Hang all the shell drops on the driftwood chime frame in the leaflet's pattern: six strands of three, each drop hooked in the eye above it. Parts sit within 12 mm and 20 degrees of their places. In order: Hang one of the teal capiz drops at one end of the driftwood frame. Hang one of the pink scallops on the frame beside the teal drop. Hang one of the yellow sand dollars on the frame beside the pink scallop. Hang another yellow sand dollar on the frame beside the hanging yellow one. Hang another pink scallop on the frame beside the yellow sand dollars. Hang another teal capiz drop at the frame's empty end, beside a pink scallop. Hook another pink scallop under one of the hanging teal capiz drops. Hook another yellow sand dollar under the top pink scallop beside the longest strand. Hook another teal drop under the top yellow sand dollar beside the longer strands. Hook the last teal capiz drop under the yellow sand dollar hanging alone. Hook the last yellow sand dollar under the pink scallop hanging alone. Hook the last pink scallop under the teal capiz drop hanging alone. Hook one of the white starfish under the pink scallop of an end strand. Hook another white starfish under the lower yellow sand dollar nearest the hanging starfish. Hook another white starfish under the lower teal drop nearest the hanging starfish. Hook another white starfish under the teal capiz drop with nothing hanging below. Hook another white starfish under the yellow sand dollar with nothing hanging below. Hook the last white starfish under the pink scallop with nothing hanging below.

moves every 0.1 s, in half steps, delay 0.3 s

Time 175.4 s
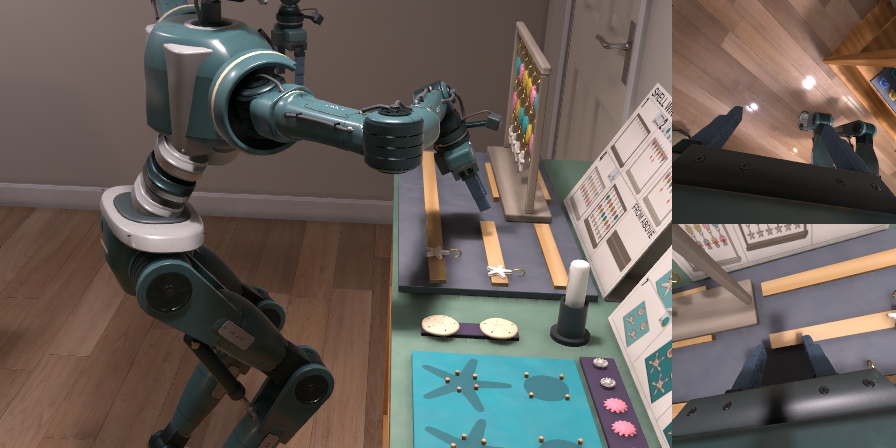C525 R576666631545589498496500400051e527611561 L476653802500600500544500410110e402592792

R454508437500500538503
R452506438502500537500
R453506440501500535500
R465504451499500529500
R477502467498500520500
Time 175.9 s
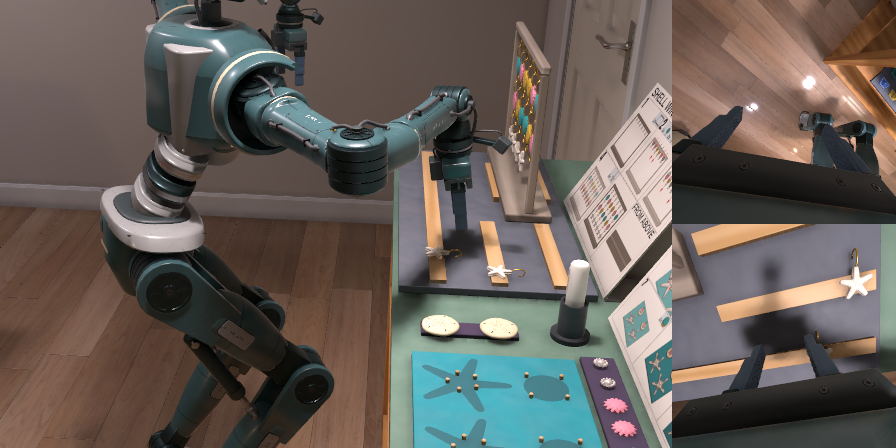C525 R561668612507600500496501400055e512617550 L476653802500600500544500410110e402592792

R487502482499500510500
hold
hold
hold
hold
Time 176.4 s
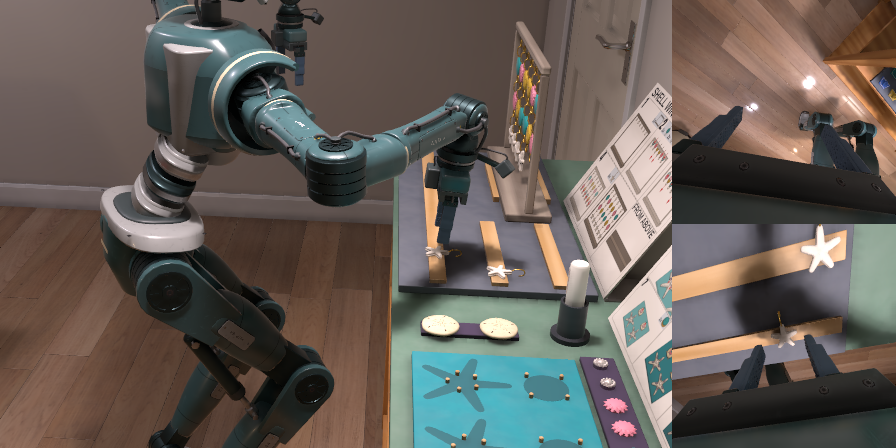C525 R553669602488599501496500400055e507618548 L476653802500600500544500410110e402592792

R500520500500502500500
R498538501500504500500
R498538501
R501528502
R501522502
R500516500
